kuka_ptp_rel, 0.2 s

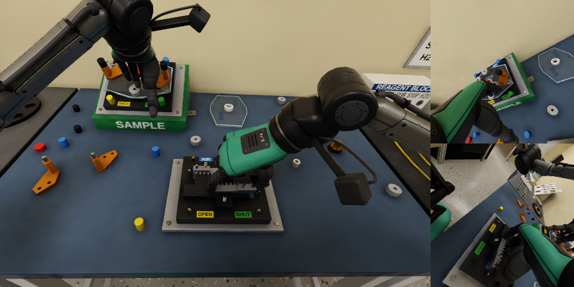R joints 49 69 -31 140 87 -72 -20, 379 -140 61, 16 -8 -98, 22 98 -4, 47, tips 15 7 124, 15 92 126, 6 45 63, -10 43 56, -22 42 51. L joints 85 12 -55 89 36 -101 54, 596 -10 133, 0 0 -100, -100 0 0, 96, tips 15 12 123, 21 -106 124, 4 -107 125, -13 -107 122, -28 -104 102. Torso joints 181. Base. Head -16 32. Camera 175 -24 380, 69 -23 -68, -26 -96 5

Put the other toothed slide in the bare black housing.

R: PTP_REL {A1 0.01, A2 -0.20, A3 -0.10, A4 -0.34, A5 0.31, A6 -0.13, A7 -0.07}
R: GRIP(31.6)
